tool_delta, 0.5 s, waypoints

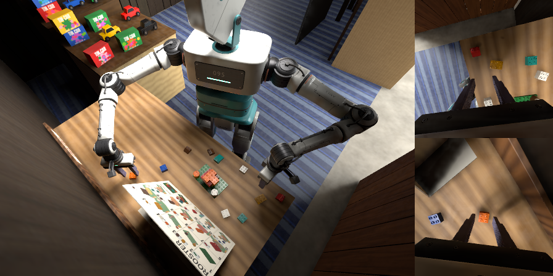R -419 894 376, 0 100 0, -100 0 -6, 51. L 226 855 313, 0 100 0, -73 0 -68, 51. Base. Camera 938, -4 84 54, 100 4 0

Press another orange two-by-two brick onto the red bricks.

R501500525500500499460 L500500500 B500500500
